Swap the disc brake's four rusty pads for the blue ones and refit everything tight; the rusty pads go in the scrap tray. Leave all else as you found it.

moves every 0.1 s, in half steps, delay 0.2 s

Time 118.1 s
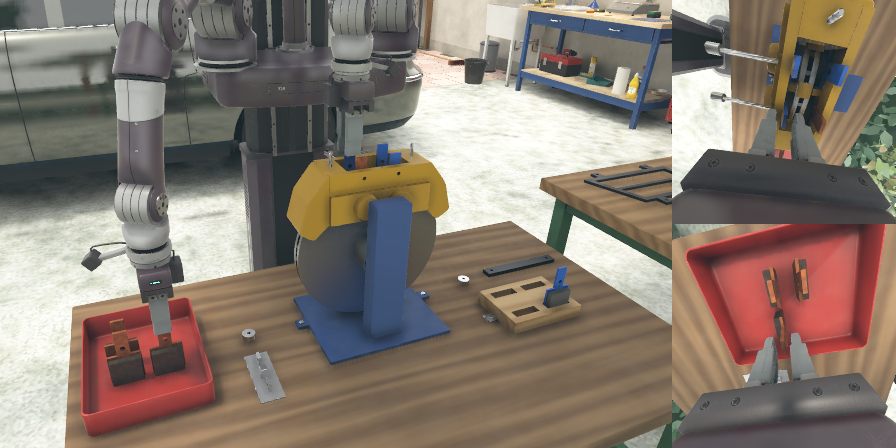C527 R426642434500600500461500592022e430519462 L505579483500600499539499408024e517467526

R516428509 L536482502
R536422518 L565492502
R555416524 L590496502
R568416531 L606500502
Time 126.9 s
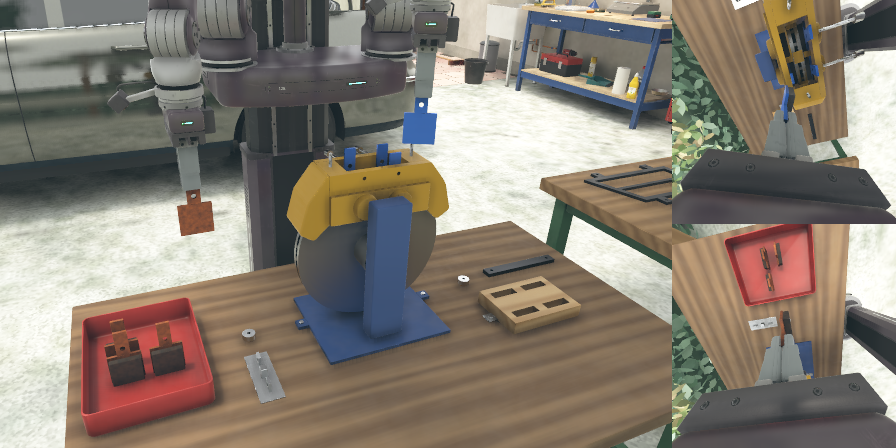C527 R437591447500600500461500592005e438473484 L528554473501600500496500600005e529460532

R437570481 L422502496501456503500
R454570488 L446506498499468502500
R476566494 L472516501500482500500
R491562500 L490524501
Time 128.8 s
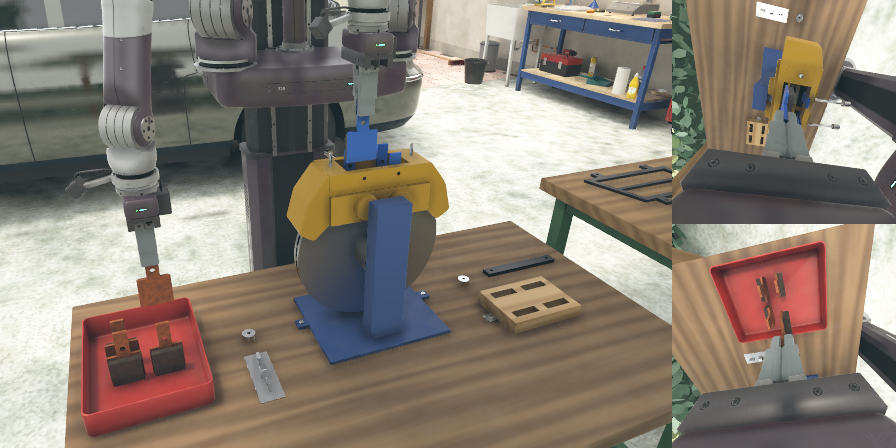C527 R422618442500600500461500592005e428496470 L510562472500600501461499592005e521463528

L501498503
R501498503
R501514503 L503502506497500501500
R501534503 L506508510494500503500
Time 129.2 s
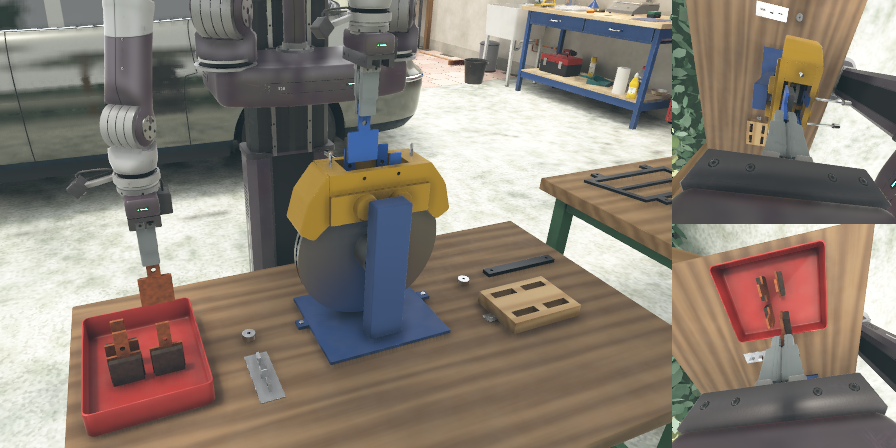C527 R422619442500600500461500592005e427496470 L510562472500600501461499592005e521464527

R501554503 L505514512491500504500
R502564501 L502518508494500503500
R501568503 L500518500
R501568503 L497514494
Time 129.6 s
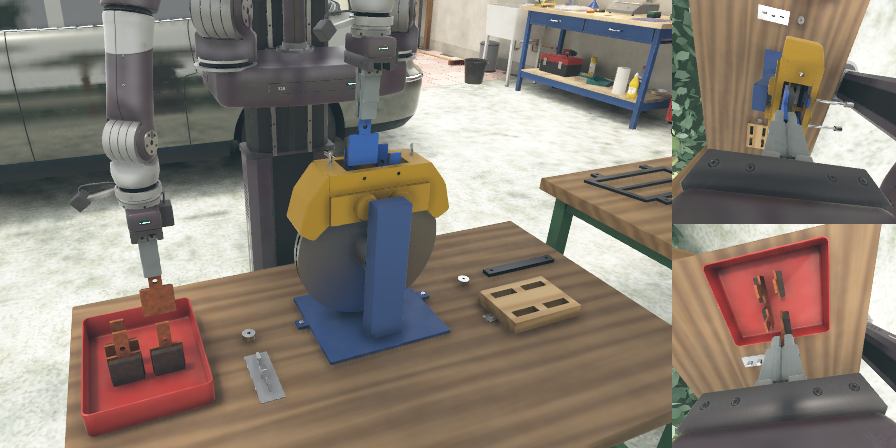C527 R422630442500600500461500592005e427506466 L511565473497600495461503592005e522463529

R501562503 L494510490
R502550501 L496510491
R501534503 L497512496497500501500
R501520503 L497514498
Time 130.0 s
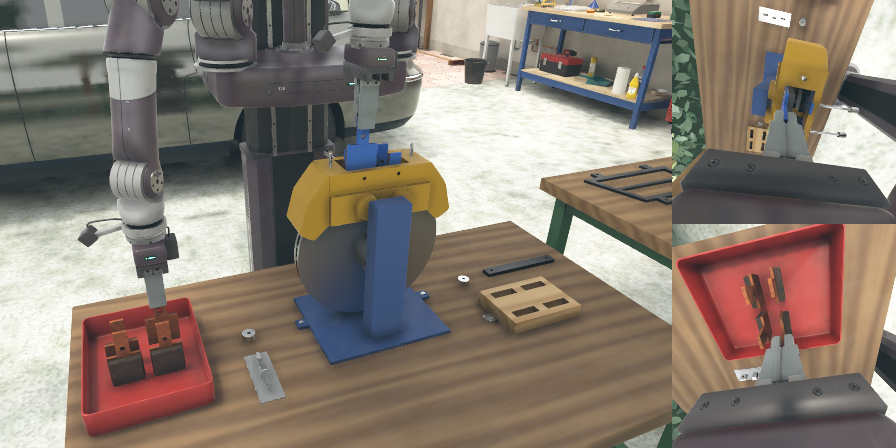C527 R422644442500600500461500592005e426519464 L510569472498600497461502592005e521466525

R500514500 L498518499
R500514500 L500522500
R500508500 L500526500502500501500
L500526500505500498500
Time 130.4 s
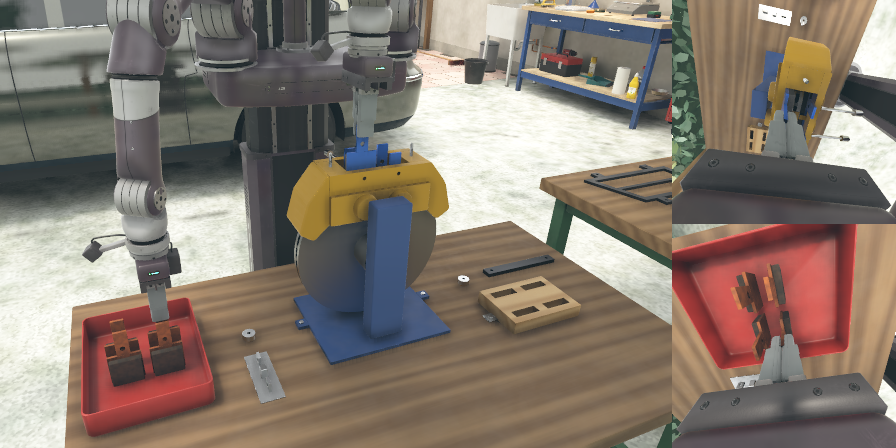C527 R422648443500600500461500592005e426524463 L510573472498600496461503592005e521468524

L500530500506500497500
R501502503 L501530503505500496500
L501528503
L503528504
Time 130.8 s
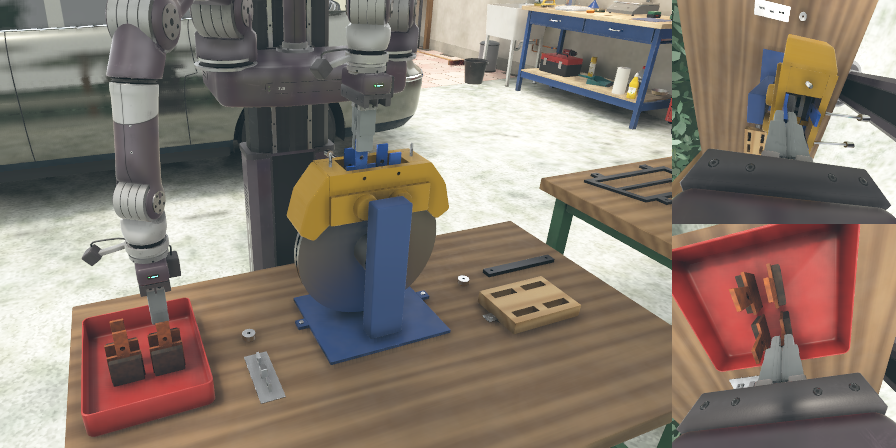C527 R422648442500600501461499592005e426524463 L510579471500600500461500592005e519472519

L503520502
L501514503
L501510503
L501506503
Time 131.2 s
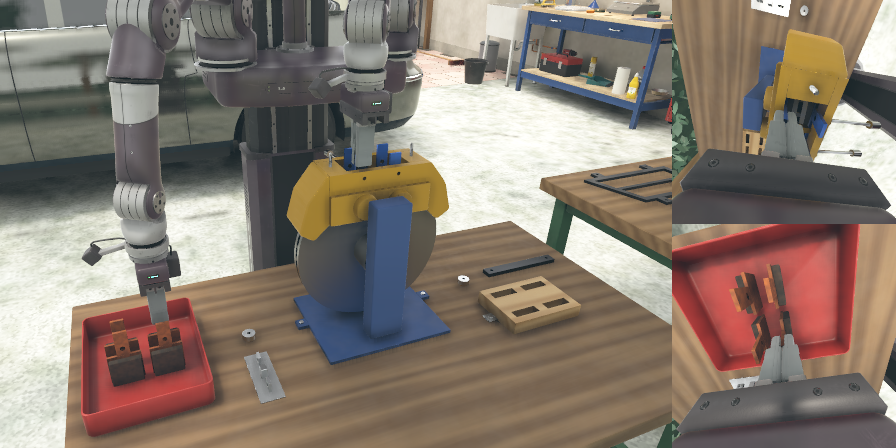C527 R422648442500600501461500592005e426524463 L510585471500600500461500592005e519475516

hold
L501504503
hold
hold
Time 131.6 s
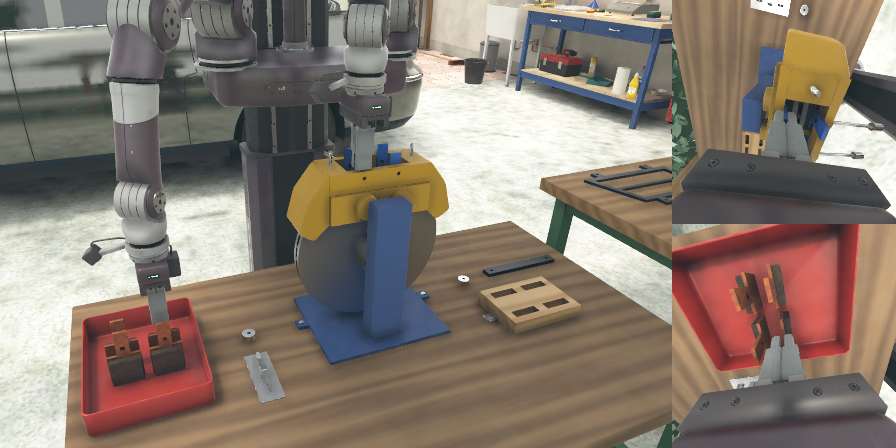C527 R422648442500600501461500592005e426524463 L510586471500600500461500592005e519475516

R501500503498500499523 L501502503501500498531
R501498503 L500500504
L500498504
R501492503 L500492504
R501478503 L503478504
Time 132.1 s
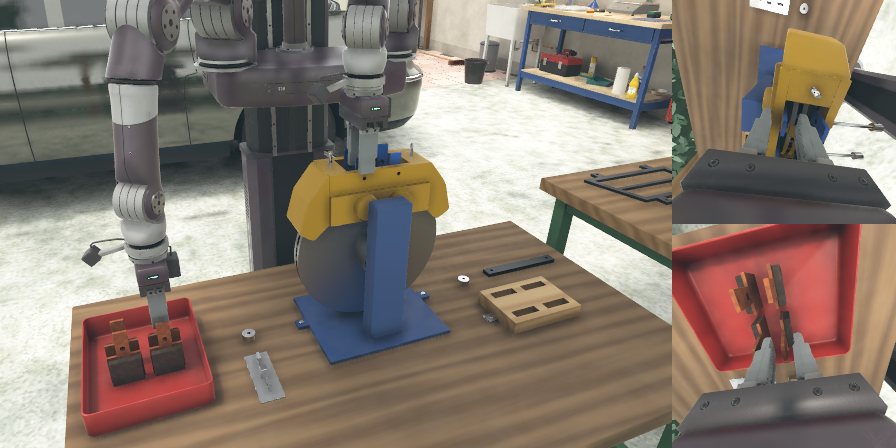C527 R422648442501600500461500592028e426524463 L509586471501600501461499592036e519476516

R501462503 L503464504
R501454503500502500500 L503456504
R503454502500504500500 L503456504
R512464500500512500500 L513468510500506500500
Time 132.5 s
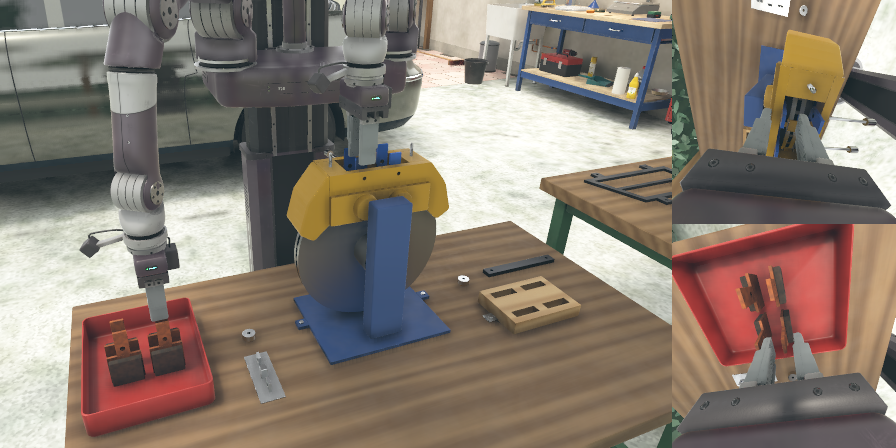C527 R422642442501600500461501592028e426518464 L510580471501600501461500592036e519472519

R525478496500522500500 L525482516500516500500
R546490491500536500500 L547492526500532500500
R570494486500550500500 L568498538500544500500
R589496484500562500500 L583500549500554500500
